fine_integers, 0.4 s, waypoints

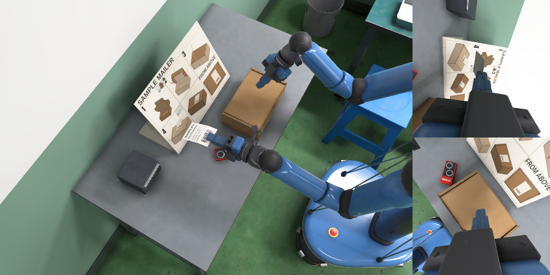R 630 -11 968, 36 41 -84, 88 -45 17, 0. L 684 271 966, 99 3 -13, 13 1 99, 0. Base. Camera 375 766 2180, 24 -36 -90, -87 -50 -3
62988,-1109,96820,-24121,-15622,-8256,0,68428,27129,96572,12792,13301,11651,35,0,0,0

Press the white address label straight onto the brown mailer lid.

67239,-966,98554,-24729,-13004,-7505,27,64354,13115,96194,13441,13666,11133,0,-4,-2,2
